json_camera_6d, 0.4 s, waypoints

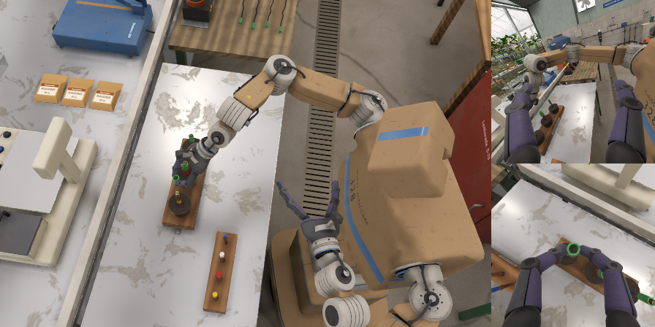R -209 46 1273, -62 55 56, -35 -83 43, 15, tips 0 -16 146, 0 16 146. L 155 55 1024, -16 -84 52, 95 1 31, 126, tips 0 75 146, 0 -74 147. Base. Camera 1387, 4 -47 -88
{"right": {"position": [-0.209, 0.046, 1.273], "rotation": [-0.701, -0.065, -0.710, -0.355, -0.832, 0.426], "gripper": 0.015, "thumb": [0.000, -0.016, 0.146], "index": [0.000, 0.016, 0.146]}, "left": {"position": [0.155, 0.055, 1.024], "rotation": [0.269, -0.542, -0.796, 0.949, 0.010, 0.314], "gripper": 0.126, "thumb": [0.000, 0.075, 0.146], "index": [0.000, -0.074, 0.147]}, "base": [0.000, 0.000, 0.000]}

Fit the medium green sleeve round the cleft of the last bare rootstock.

{"right": {"position": [-0.216, 0.080, 1.291], "rotation": [-0.691, -0.063, -0.720, -0.368, -0.827, 0.425], "gripper": 0.000, "thumb": [0.000, -0.005, 0.142], "index": [0.000, 0.002, 0.141]}, "left": {"position": [0.155, 0.056, 1.023], "rotation": [0.270, -0.542, -0.796, 0.949, 0.011, 0.315], "gripper": 0.126, "thumb": [0.000, 0.075, 0.146], "index": [0.000, -0.074, 0.147]}, "base": [0.000, 0.000, 0.000]}
